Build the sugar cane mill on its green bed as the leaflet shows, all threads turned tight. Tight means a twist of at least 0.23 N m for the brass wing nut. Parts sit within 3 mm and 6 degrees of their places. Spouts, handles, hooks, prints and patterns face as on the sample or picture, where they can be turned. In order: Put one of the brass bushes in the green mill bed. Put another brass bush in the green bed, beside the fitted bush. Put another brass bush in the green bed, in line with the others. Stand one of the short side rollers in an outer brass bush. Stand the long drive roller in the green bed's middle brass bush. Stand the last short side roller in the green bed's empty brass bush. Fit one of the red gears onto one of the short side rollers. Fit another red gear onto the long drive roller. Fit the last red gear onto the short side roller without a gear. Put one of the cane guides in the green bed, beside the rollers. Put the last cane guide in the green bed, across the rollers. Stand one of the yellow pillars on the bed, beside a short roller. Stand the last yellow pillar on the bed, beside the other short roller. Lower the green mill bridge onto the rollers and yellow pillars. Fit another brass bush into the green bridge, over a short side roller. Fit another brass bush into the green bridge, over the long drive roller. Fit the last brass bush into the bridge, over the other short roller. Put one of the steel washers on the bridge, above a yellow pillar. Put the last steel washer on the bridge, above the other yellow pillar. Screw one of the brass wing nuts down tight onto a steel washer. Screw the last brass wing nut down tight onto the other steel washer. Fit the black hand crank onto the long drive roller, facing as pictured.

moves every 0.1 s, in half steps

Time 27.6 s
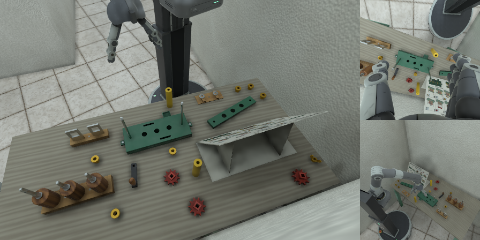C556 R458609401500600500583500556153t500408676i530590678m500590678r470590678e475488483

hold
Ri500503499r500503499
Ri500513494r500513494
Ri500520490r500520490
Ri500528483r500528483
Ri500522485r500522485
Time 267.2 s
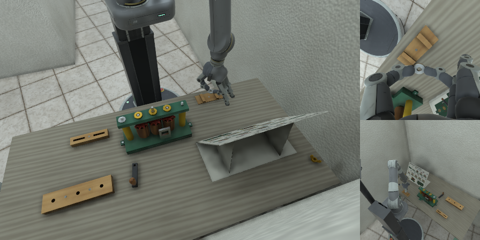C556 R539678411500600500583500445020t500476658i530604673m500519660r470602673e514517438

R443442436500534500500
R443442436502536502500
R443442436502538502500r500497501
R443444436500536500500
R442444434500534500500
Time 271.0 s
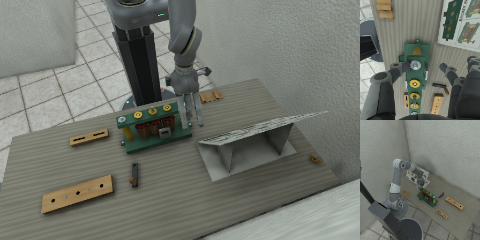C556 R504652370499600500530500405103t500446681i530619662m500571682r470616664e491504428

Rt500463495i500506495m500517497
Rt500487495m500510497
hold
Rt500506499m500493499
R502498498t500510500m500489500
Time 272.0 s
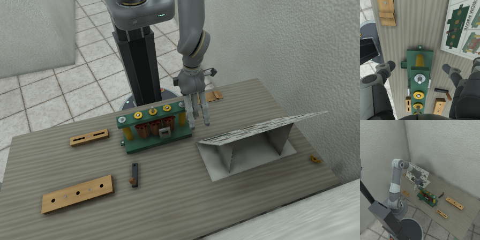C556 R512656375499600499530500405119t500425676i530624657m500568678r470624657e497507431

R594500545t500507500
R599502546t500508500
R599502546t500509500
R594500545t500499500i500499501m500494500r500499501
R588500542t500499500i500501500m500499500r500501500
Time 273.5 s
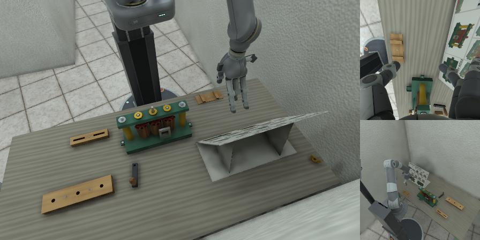C556 R552656394499600499531500405100t500437676i530623658m500560678r470625657e515512448

R503500504 B500500549
R503500504498498500500 B500500559
B500500563
B500500562
B500500554
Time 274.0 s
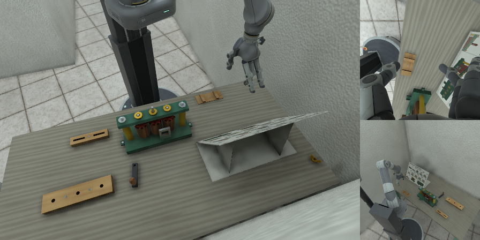C556 R572656422499600499553499415100t500437676i530623659m500560678r470625657e523512466

B500500542
B500500526
R498500498 B501500510
R497500496 B508500501
R499500496 B520500500
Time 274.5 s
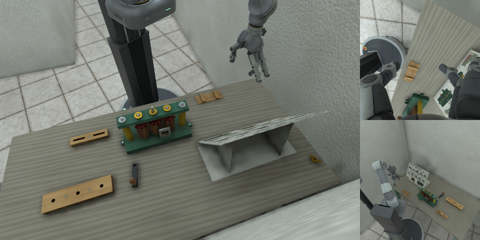C556 R578656433500600498560499420100t500437676i530623659m500560678r470625657e526512472

R503502496502502500500 B533500502
B544500504
B552500505
B558500506
R500500500 B562500507
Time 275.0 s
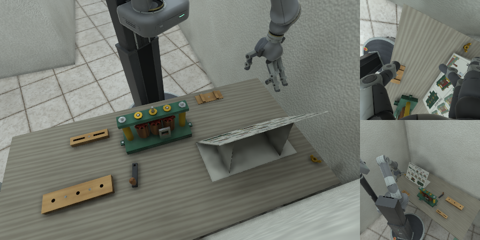C556 R596656417500600499560499420100t500437676i530623659m500560678r470625657e544512456

B563500507
B560500507
B556500507
B549500506
B540500504
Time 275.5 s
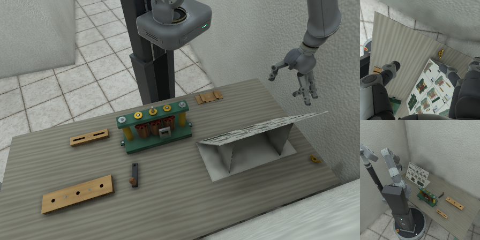C556 R619656400499600499562500422100t500437676i530623659m500560678r470625657e568512436

B529500503
B517500502
hold
hold
hold
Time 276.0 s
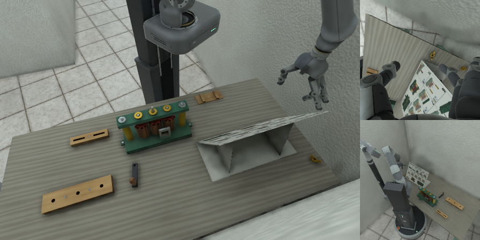C556 R628656394499600499563500422100t500437676i530623659m500560678r470625657e574512431

hold
hold
hold
hold
R502498486t500507500i500502498m500493500
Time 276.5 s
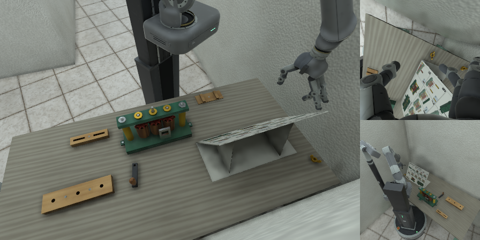C556 R628656394500600499563500422100t500437676i530623659m500560678r470625657e574512431

R508494469t500512500m500488500
R514490444m500488500
R522486425t500508500m500488500
R524484411t500505500m500488500
R525484405500502500500t500508500m500488500
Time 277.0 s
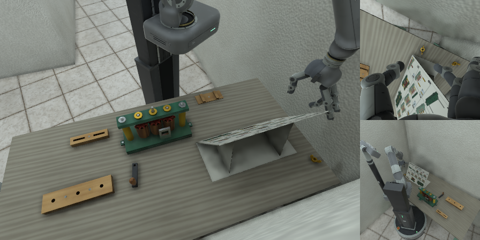C556 R632653377499600499563500422072t500448676i530622660m500544678r470625657e576516422

R526484401500516500500t500511500m500488500
R525486403500534498500t500512500m500488500
R525490407498548498500t500512500m500488500
R524498413498556500500t500512500m500489500
R522510421498560500500t500512500m500495500
